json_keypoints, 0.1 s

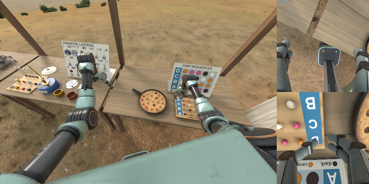R 507 -489 86, 0 0 -100, 41 91 0, 18, tips 0 -18 145, 12 17 147, -12 17 147. L 628 151 267, 0 0 -100, 0 -100 0, 126, tips 0 75 145, 12 -74 147, -12 -74 147. Base. Camera 128 -19 793, 59 -14 -79, -23 -97 0
{"right": {"points": [507.0, -488.6, 206.0, 499.3, -506.4, 86.0, 515.0, -471.3, 86.0], "thumb": [0.0, -18.4, 145.2], "index": [11.5, 17.0, 146.6], "middle": [-11.5, 17.1, 146.7]}, "left": {"points": [628.7, 150.6, 387.0, 628.5, 77.7, 266.9, 628.3, 223.8, 267.1], "thumb": [0.0, 75.1, 145.4], "index": [11.5, -74.1, 146.5], "middle": [-11.5, -74.1, 146.5]}, "base": [0.0, 0.0, 0.000]}

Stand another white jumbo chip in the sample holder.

{"right": {"points": [521.3, -435.5, 206.5, 513.6, -453.0, 86.5, 529.4, -417.6, 86.6], "thumb": [0.0, -18.7, 145.3], "index": [11.5, 17.4, 146.7], "middle": [-11.5, 17.5, 146.8]}, "left": {"points": [628.5, 150.2, 387.0, 628.3, 77.4, 266.9, 628.1, 223.5, 267.2]}, "base": [0.1, 0.1, 0.000]}
